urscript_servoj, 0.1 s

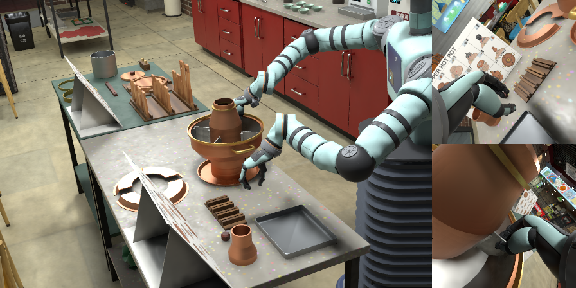R joints 72 50 -78 93 58 -88 120, 599 -210 915, 14 -6 -99, 91 -38 15, 0, tips 13 34 104, 18 44 106, 4 46 105. L joints 50 48 -55 106 59 -101 111, 521 190 885, -1 0 -100, -95 -30 1, 24, tips 13 -21 104, 18 -58 106, 3 -58 105. Torso joints 280. Base. Camera 459 1554 1687, 11 -89 -44, -99 -9 -7
servoj([1.2508, 0.8715, -1.3527, 1.6150, 1.0106, -1.5293, 2.0864]) # right
rq_move(255) # right
set_thumb([0.013, 0.034, 0.104]) # right
set_index([0.018, 0.044, 0.106]) # right
set_middle([0.004, 0.046, 0.105]) # right
servoj([0.8809, 0.8296, -0.9574, 1.8437, 1.0314, -1.7700, 1.9441]) # left
rq_move(180) # left
set_thumb([0.013, -0.021, 0.104]) # left
set_index([0.018, -0.058, 0.106]) # left
set_middle([0.003, -0.058, 0.105]) # left
set_torso([0.280])
set_base([0.000, 0.000, 0.0000])

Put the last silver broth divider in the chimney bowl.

servoj([1.2489, 0.8712, -1.3542, 1.6140, 1.0093, -1.5284, 2.0870]) # right
set_thumb([0.013, 0.033, 0.104]) # right
set_index([0.018, 0.045, 0.106]) # right
set_middle([0.004, 0.047, 0.105]) # right
servoj([0.8661, 0.8429, -0.9531, 1.6961, 0.9543, -1.5829, 1.7990]) # left
rq_move(141) # left
set_thumb([0.013, -0.015, 0.104]) # left
set_index([0.018, -0.064, 0.106]) # left
set_middle([0.003, -0.064, 0.105]) # left
set_base([0.000, 0.000, -0.0001])
